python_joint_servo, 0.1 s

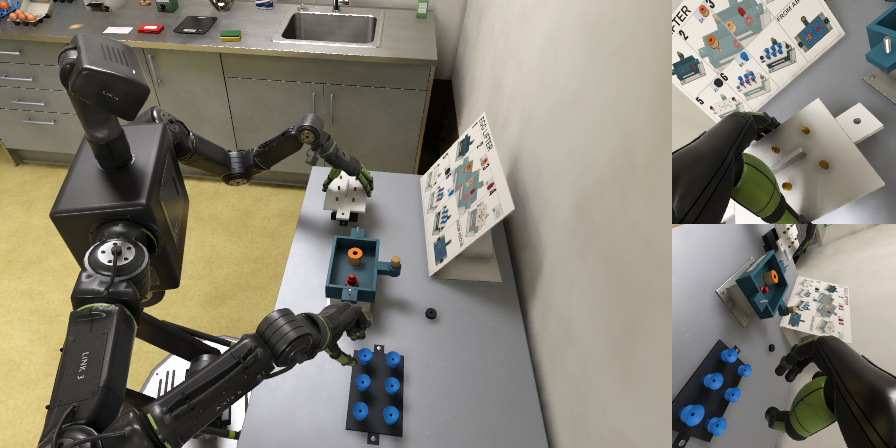R joints 76 92 -70 123 97 -47 -50, 433 -335 202, 49 -18 -85, 35 94 1, 39, tips 15 20 124, 24 73 125, 6 74 125, -10 40 66, -21 39 60. L joints 30 27 -11 108 34 -92 5, 522 236 87, 0 1 -100, -96 27 0, 96, tips 15 18 120, 21 -112 120, 4 -112 123, -12 -112 119, -28 -104 102. Torso joints 448. Base. Camera 329 -750 938, 11 70 -70, 99 -15 1
right.servo_j([1.318, 1.603, -1.215, 2.144, 1.694, -0.825, -0.877])
right.gripper.move(0.039)
right.move_thumb(0.015, 0.020, 0.124)
right.move_index(0.024, 0.073, 0.125)
right.move_middle(0.006, 0.074, 0.125)
right.move_ring(-0.010, 0.040, 0.066)
right.move_little(-0.021, 0.039, 0.060)
left.servo_j([0.529, 0.475, -0.200, 1.881, 0.594, -1.608, 0.096])
left.gripper.move(0.096)
left.move_thumb(0.015, 0.018, 0.120)
left.move_index(0.021, -0.112, 0.120)
left.move_middle(0.004, -0.112, 0.123)
left.move_ring(-0.012, -0.112, 0.119)
left.move_little(-0.028, -0.104, 0.102)
torso.move(0.448)
base.move(0.000, 0.000, 0.000)

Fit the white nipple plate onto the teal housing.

right.servo_j([1.318, 1.604, -1.215, 2.145, 1.694, -0.824, -0.877])
right.move_index(0.023, 0.074, 0.125)
left.servo_j([0.628, 0.412, -0.267, 1.922, 0.557, -1.724, 0.183])
left.move_thumb(0.013, -0.002, 0.124)
left.move_index(0.021, -0.097, 0.125)
left.move_middle(0.004, -0.101, 0.124)
left.move_ring(-0.012, -0.105, 0.122)
